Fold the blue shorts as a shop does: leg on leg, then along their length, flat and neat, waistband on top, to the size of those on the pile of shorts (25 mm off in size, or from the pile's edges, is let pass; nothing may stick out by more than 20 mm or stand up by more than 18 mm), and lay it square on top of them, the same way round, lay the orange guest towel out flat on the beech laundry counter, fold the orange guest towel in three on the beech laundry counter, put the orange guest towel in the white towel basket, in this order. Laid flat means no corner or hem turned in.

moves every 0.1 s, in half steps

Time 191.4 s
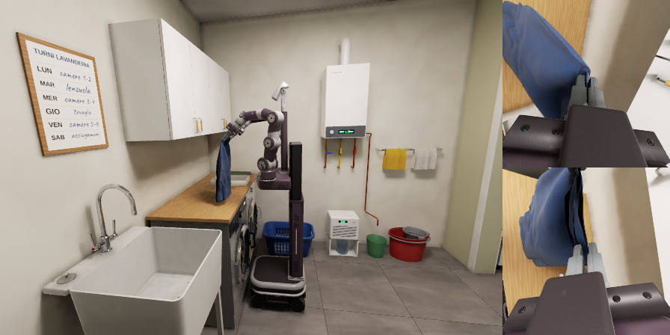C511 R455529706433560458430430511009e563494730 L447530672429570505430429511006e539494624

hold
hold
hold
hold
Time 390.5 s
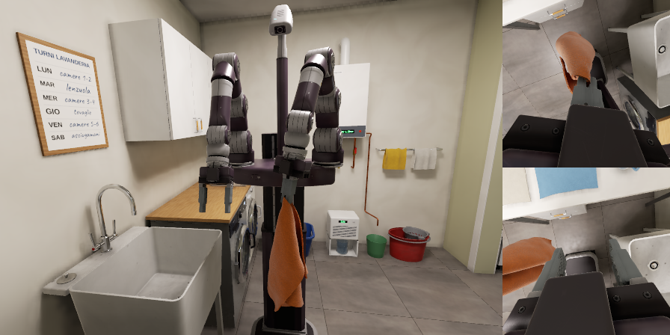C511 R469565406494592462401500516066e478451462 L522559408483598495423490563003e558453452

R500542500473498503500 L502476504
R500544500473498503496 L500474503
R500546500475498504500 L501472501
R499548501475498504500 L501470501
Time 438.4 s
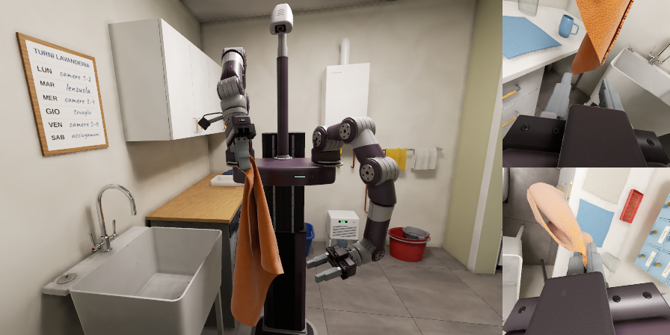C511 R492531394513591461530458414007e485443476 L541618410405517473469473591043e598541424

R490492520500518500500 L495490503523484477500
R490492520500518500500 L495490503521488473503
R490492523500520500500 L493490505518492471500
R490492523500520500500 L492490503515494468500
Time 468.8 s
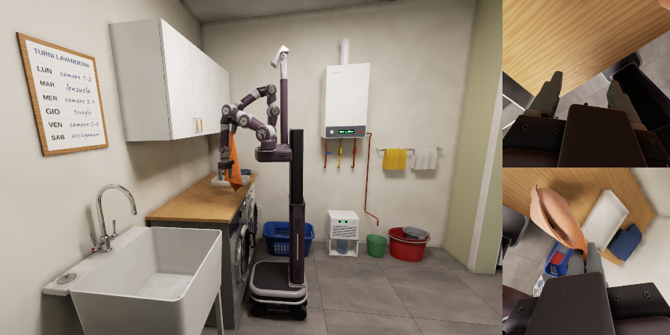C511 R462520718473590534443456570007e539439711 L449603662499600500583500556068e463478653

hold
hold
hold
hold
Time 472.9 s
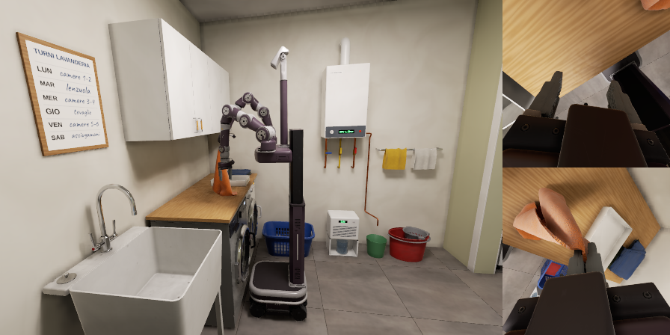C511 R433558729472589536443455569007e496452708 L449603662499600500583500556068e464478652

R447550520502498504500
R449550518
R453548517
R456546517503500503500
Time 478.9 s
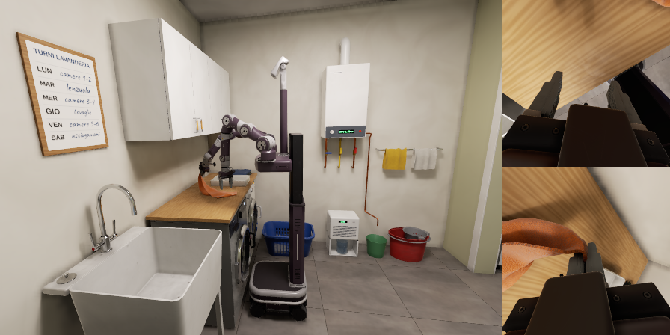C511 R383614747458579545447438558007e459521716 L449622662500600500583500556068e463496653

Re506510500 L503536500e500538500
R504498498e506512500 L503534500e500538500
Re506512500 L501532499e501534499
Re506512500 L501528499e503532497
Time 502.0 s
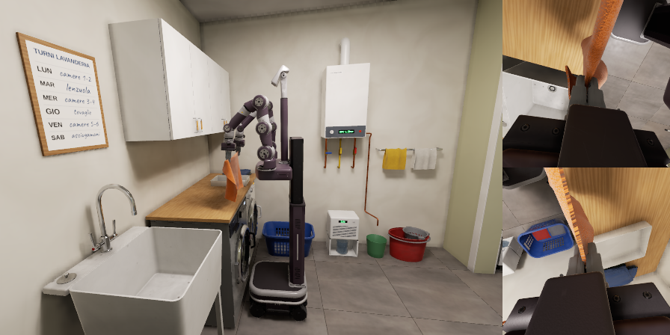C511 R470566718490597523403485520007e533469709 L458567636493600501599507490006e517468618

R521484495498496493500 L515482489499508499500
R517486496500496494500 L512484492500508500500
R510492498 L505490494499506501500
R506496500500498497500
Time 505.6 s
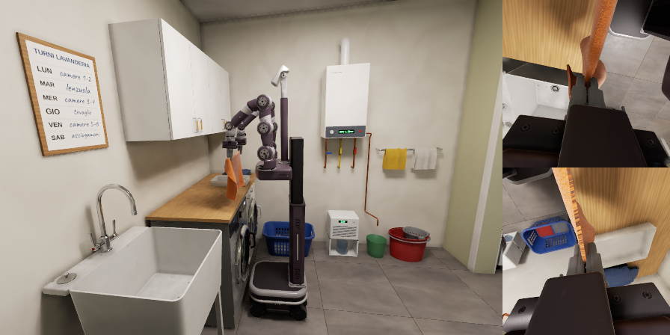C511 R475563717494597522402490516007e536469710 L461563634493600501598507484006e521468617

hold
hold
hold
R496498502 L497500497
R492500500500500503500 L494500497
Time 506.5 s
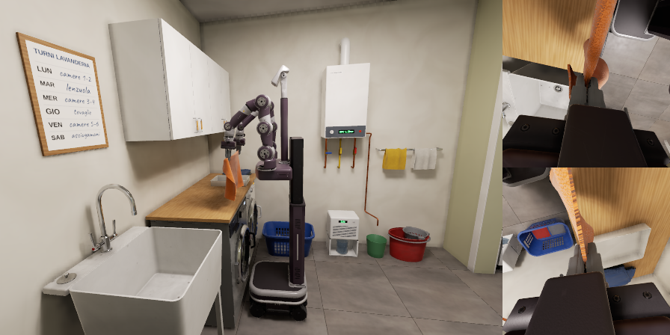C511 R471563716490597523402486516007e534469710 L457563633490599502598511484006e519468617

R463502496502500510500 L463504496500500508500
R459504498502500510500 L459504495501500511500
R454506497502500513500 L454504494502500513500
R450504496502500513500 L452504494501500514500
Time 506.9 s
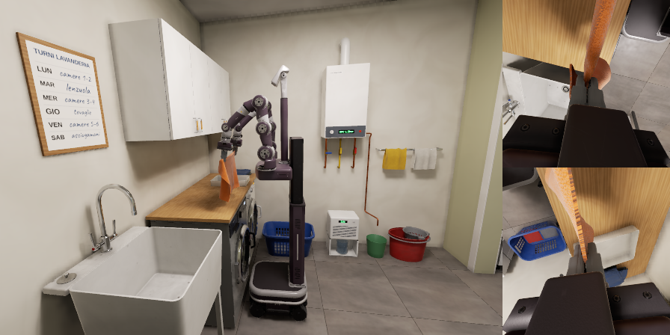C511 R462564716483596524403479516007e528469709 L449565632483599503597517484006e514469618

R449504494502500513500 L449506494501500514500
R447504496502500515500 L447506496501500514500
R445506496501500517500 L446506495502500515500
R445506496502500515500 L444506493502500515500
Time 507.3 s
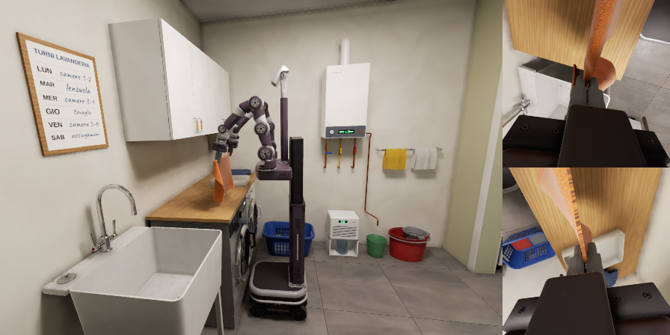C511 R451566714475593525406470516007e521470708 L438566632474597505595526484006e508470619

R445504496502500515500 L444504493501500517500
R443504495502500515500 L443504495501498517500
R446506495502500515500 L446504495502498515500
R447506496504500517500 L447506496502500515500
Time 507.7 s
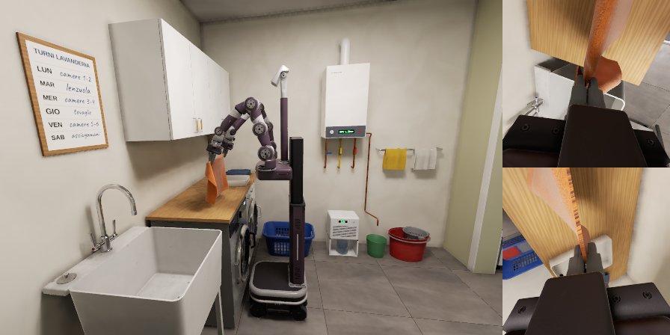C511 R440567713466590527409461515007e514472706 L426567631465593506592536485006e501471619

R447504496501500517500 L449504494502500515500
R450502496502500515500 L452504494502500515500
R454502497502500513500 L456504495501500514500
R457502497502500513500 L457502497502500513500
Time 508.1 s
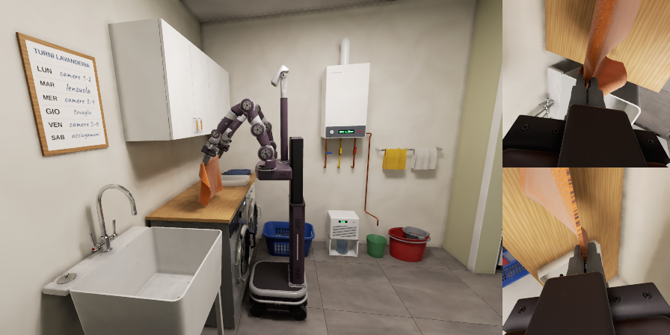C511 R429569712458586528413453514007e507475705 L416569630456590507588544485006e495473619

R462502498502500513500 L463502496502500513500
R466502496501500511500 L466502496501498511500
R473502497499500510500 L473502497500498508500
R477500498500500508500 L479500497502500507500
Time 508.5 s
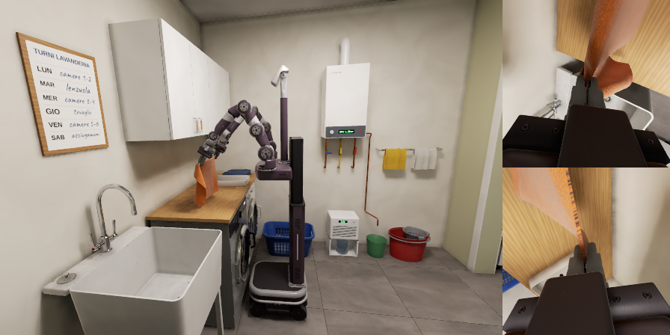C511 R422569711452583529417447514007e503477704 L408570629451587508586550486006e490475619

R486500501 L486500498500500506500
R492498500502500504500 L493500499
L499498499500500503500
hold
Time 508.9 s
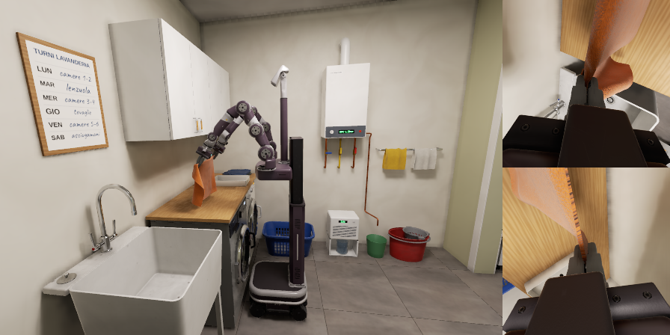C511 R419570711450581530418444514007e501478703 L406570629449585509584552486006e489476619

hold
hold
L501498501
hold
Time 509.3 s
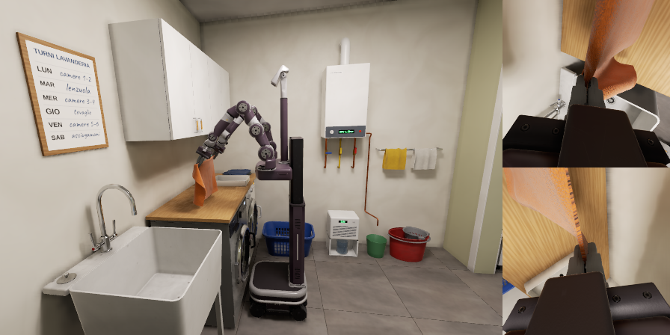C511 R419570711450581530418444514007e501478703 L406570629448585509584552486006e489476619

Re500500500 Le506506500
L503496500
R503498500e504508501 Le508510500
Re509512502 Le510512498
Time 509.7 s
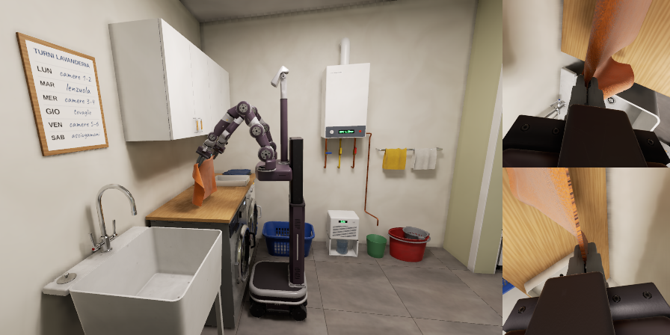C511 R419570711450581530418444514007e502479703 L406570629448585509584552486006e490477619

Re511518502 Le513518498
Re513518504 Le514520499
Re516522503 L503496500e515524498
Re517526505 Le517526499
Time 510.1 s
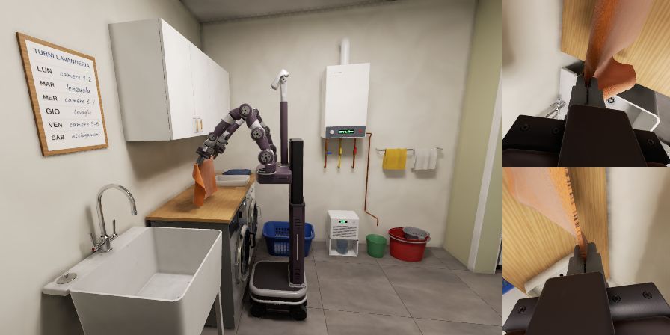C511 R419570711450581530418444514007e505482704 L406570629448585509584552486006e493481619

Re519530503 L501496499e518530498
R501496501e519532503 Le518534498
Re519534503 Le518536498
Re517534505 L503496500e518536498
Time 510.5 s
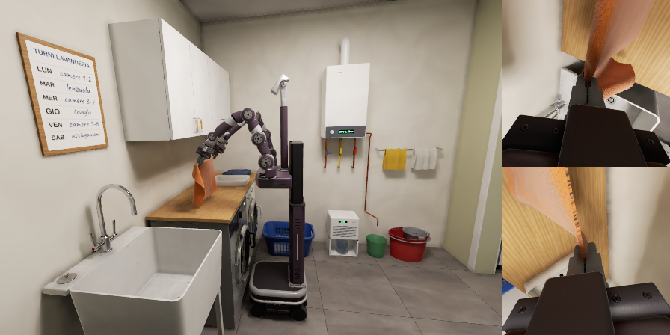C511 R419570711450581530418444514007e509489705 L406570629448585509584552486006e497488618

Re516534503 Le517536499
Re516536503 Le514538499
Re516536503 Le514538499
Re514536502 Le513538498
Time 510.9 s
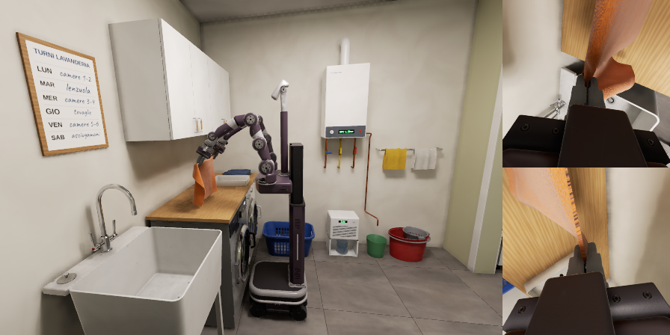C511 R419569711450581530418444514007e512496705 L406570629448585509584552486006e500496618

R504498501e513538504 Le511538499
Re511538502 L503498500e511538499
Re510538501 Le508538500
Re507538501 Le508540500
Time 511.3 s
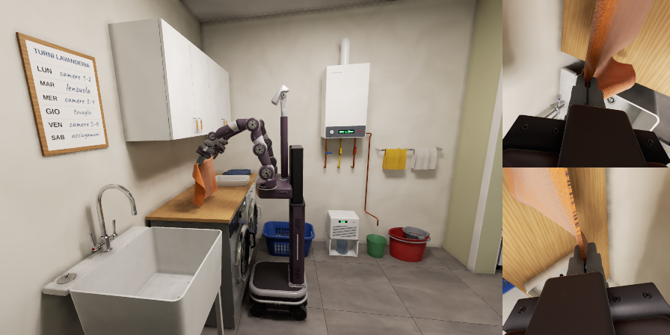C511 R419569711450581530418444514007e515504706 L406570629448585509584552486006e503503618

Re507538501 Le506540500
R501500501e504532501 L501500499e506532500
Re503524500 Le503524500
Re501516501 Le503516500
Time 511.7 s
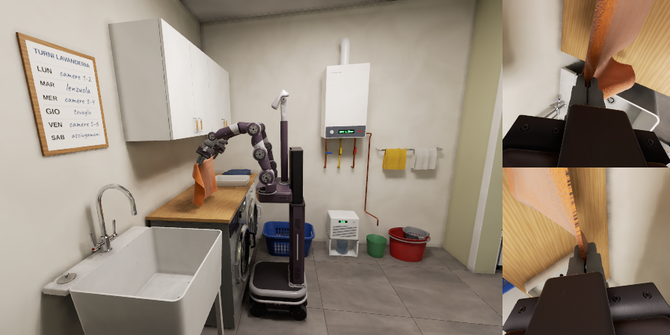C511 R419569711450581530418444514007e516511706 L406570629448585509584552486006e504510618

R503500500
Re500508500 Le500508500
R501500501
hold
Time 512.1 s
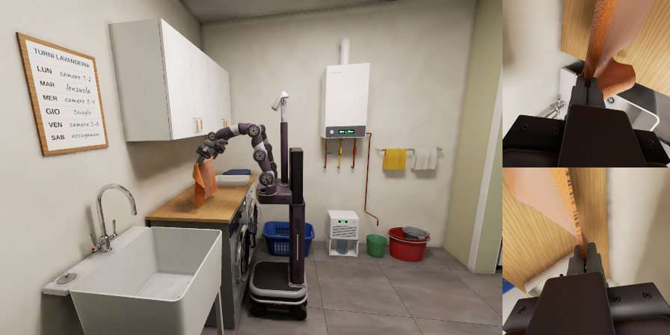C511 R419570711450581530418444514007e516513706 L406570629448585509584552486006e504512618

hold
hold
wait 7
R500498500 L500498500
R497500500500500503500 L496500499500498503500
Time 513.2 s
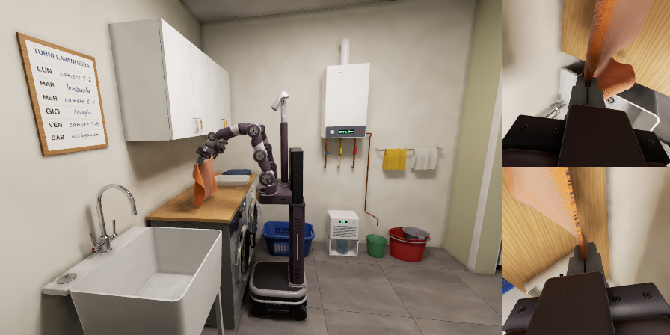C511 R419570711450581530418444514007e516513706 L406570629448585509584552486006e504512618

R490500499 L490500499
R484502499502502504500 L486502498500500506500
R479502500503502505500 L479502497500500506500
R474504499502502507500 L474504496500500508500
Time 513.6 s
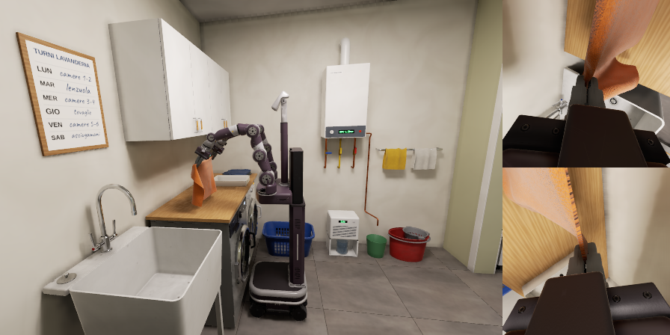C511 R416570711448580531420442514007e513513705 L402571629446584509583555487006e502513618

R470504497502502507500 L470504497500500508500
R466504496503502508500 L466504496502500510500
R463504496505502510500 L463504496502500510500
R461506495505502510500 L461504495501500511500
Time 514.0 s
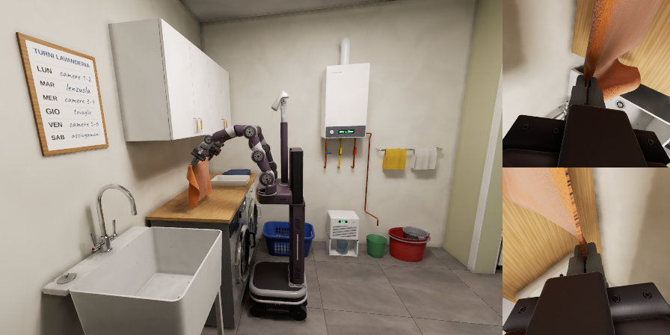C511 R408572710445576534423438514007e507515704 L395572628441580510579559487006e497514618

R459506495505502510500 L459506495502500513500
R457506497505502510500 L456504495502500513500
R456506498505502510500 L456506495502498513500
R454506497506502511500 L454506497501498514500
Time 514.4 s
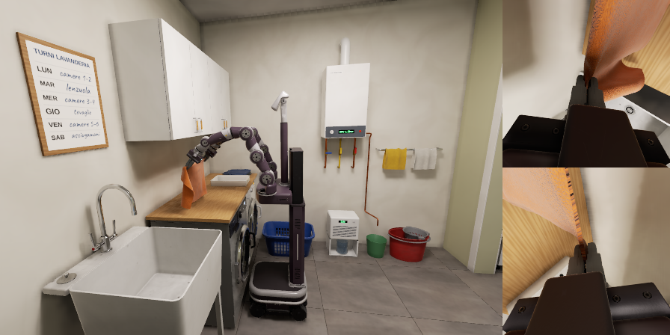C511 R399573709441572537427433513007e500519702 L385574627435576511575565488006e491516618

R456506495505504512500 L456506495501500514500
R457506497505504512500 L456504495502500513500
R457506497505502510500 L457504497502500513500
R459506495505502510500 L460504497501500511500
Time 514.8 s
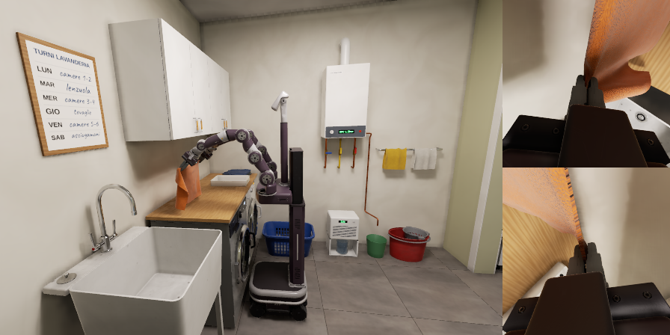C511 R389575709437566541432428512007e492524700 L375575626429570512569571489006e484520617

R460504497503502511500 L463504496501500511500
R464502498505502510500 L466502496501500511500
R470502497503502508500 L467502498502500510500
R473504497503502508500 L473502497502500510500
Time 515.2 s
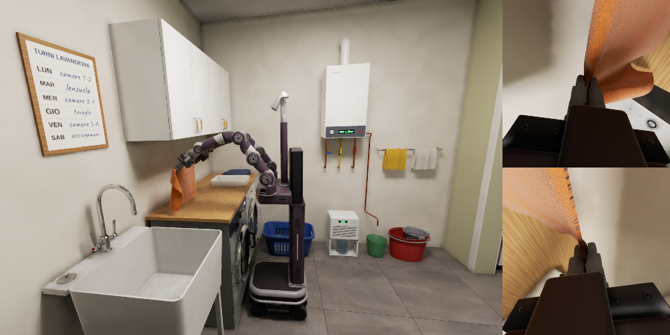C511 R381577708435562544436424511007e486529698 L367577625425565512564576489006e479523617

R477502498 L477502498
R482502500503500505500 L482500500500500506500
R489498501 L489500501500500506500
R495500503 L496500502
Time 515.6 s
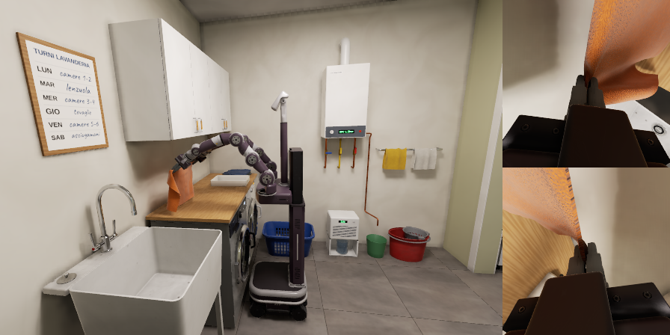C511 R377577707433559546438422510007e482532696 L363577625423562513562578490006e476525616

R502500507 L502506507500494500500
R508504515500502500500 L505510515500490500500
R510506522 L507514522500490500500
R510506525 L507518525500490500500
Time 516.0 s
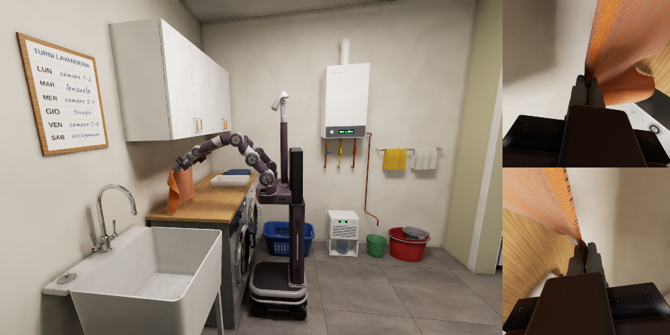C511 R377578710433559546439422510007e483531697 L363580627422562509562578493006e475525618

R511508526499500499500 L509522526500488500500
R513508528499502499500 L510524528500488500500
R513510528500502497500 L512524529500488497500
R514510529 L510526531500490497500
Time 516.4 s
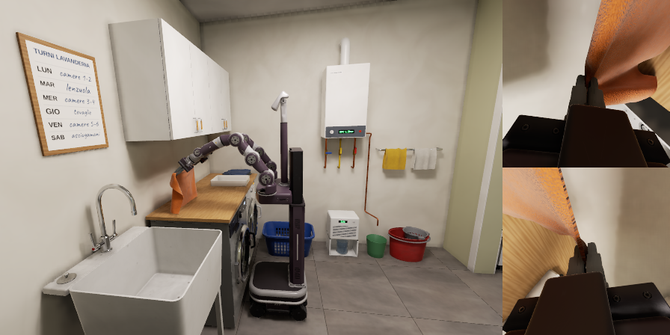C511 R379581715434560546438423511007e484530700 L365585633422563503563578498006e475526622

R515512532 L512528532500490497500
R516510533499502499500 L512528535501488499500
R518512534 L512528535501488499500
R518512534500502497500 L512528535500488500500
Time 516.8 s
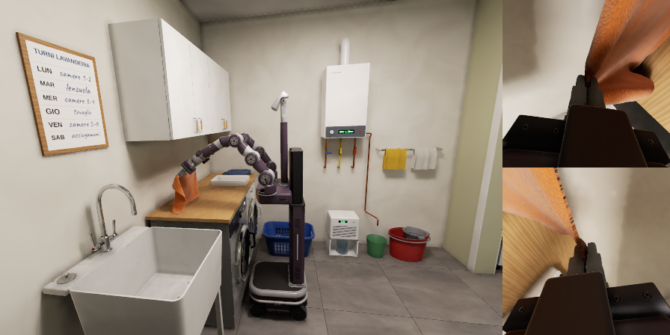C511 R382583722436561547437423512007e485528703 L367591640424564497564576503006e474528627

R519514536 L513528536499488499500
R521516537500502497500 L515528537500490497500
R525516538498498493500 L524528540501498493500
R531518541498496487500 L533528541501504487500
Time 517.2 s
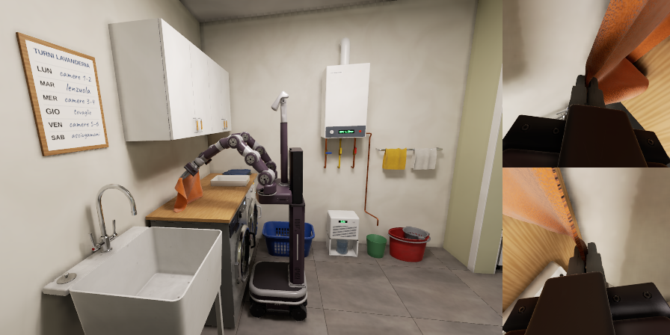C511 R385587728437562547435425513007e487527706 L369597647425566492565575506006e473530632

R541518544498496485500 L548528543499508483500
R548522548499496483500 L561528546500510482500
R555526552499494483500 L573528547500510482500
R561528552498494482500 L583528548500510482500
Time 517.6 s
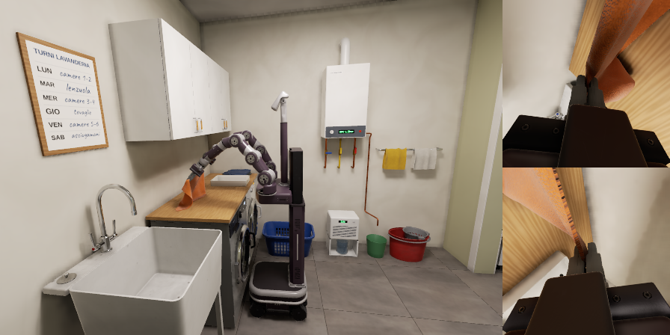C511 R395592739444570543426434511007e491524711 L381604658434575497575566501006e476528635

R564528549498496482500 L589530547500510482500
R568530547498496482500 L593532546500510482490
R569532543499494483500 L593532540500510482500
R570534539499494483500 L591532536502510480500
